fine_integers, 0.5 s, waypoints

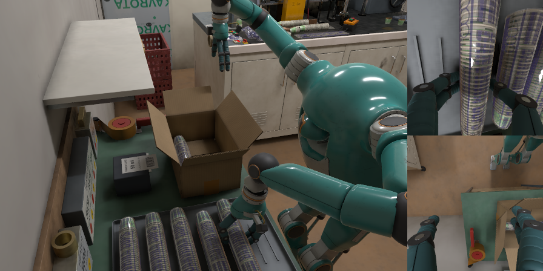R 354 -383 283, 0 -2 -100, 0 100 -2, 126, tips 0 -75 146, 12 74 147, -12 74 147. L 484 245 32, 22 1 -97, 97 1 22, 45, tips 0 30 145, 12 -32 147, -12 -32 147. Base. Camera 700 753 727, -20 -81 -56, -97 24 0
35424,-38334,28331,61,-31373,315,12610,0,-7494,14556,1152,7369,14671,-1152,7370,14671,48443,24461,3194,20979,21130,2448,4502,0,3038,14540,1151,-3169,14662,-1152,-3180,14661,0,0,0

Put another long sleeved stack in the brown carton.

35450,-38239,28328,62,-31372,313,12610,0,-7487,14560,1151,7361,14675,-1151,7361,14675,47718,25675,8194,20893,21223,2460,3025,0,2153,14317,1152,-2390,14568,-1152,-2402,14567,5,-6,-1
